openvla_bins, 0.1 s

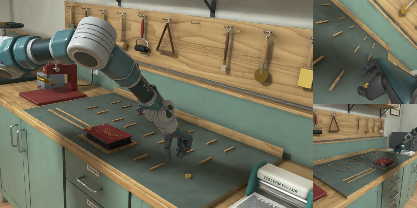R 63 179 1160, -5 95 32, 70 -20 69, 35, tips 15 22 125, 24 72 125, 6 72 126, -10 41 66, -22 39 59. Base. Camera 612, 6 -95 -31

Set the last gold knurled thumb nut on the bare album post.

132 130 124 128 125 128 92 128 128 128 128 128 128 128 128 128 128 128 128 128 128 128 128 128 128
